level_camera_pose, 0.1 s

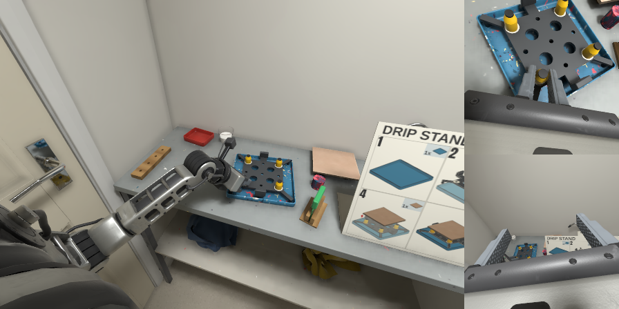R 344 -84 115, 6 19 98, 100 0 -6, 110. L 38 459 461, 55 69 48, 66 0 -75, 20. Base. Head 33 38. Camera 501, 0 61 79, 100 0 0
R586479279506519598600500494110 L510615365555569548566500425020 B500500500 E500500

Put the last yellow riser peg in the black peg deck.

L509615365555569547566499425037 E499499
